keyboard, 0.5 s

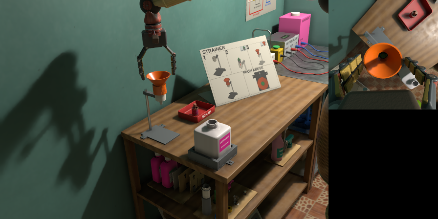R -65 466 1257, 1 100 0, 99 -1 13, 111. Base. Camera 761, -4 45 89, 100 9 0

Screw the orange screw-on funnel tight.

> x22
